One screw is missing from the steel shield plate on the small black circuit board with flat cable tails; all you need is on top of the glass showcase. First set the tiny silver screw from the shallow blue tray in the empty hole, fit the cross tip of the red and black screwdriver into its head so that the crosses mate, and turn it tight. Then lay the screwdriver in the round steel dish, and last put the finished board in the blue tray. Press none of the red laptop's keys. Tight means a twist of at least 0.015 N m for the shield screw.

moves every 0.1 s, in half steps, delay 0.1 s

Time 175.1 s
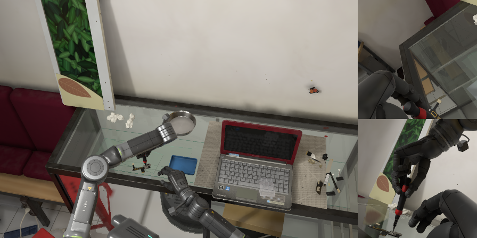C548 R462842475438557554488426566020t515529625i524564626m506564625r490540566l479539560e553849383 L442827496494600506598507483008t514465624i524441627m506444625r490457556l478458551e407776441

L499500499
hold
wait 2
L499502499
L497504497
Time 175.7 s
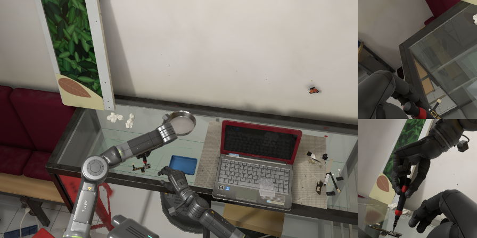C548 R462842475438557554488426566020t515529625i524564626m506564625r490540566l479539560e553849383 L442827496494600506598507483008t514465624i524441627m506444625r490457556l478458551e407776441

hold
L499502499500502500500
L499502499500516500500e487490499
L497502497500534500500
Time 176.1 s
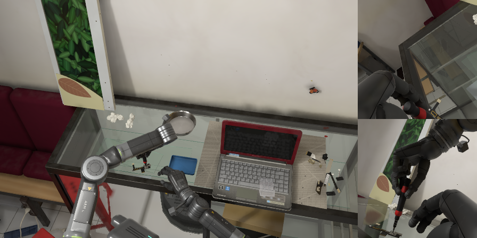C548 R462842474438557554488426566020t515529625i524564626m506564625r490540566l479539560e553849383 L442827496494600507598507482008t514465624i524441627m506444625r490457556l478458551e407776441

L496502496500550500500
L494502497500562500500
L494502497500568500500e431480495
L494502497500570500500t505482494i497519492
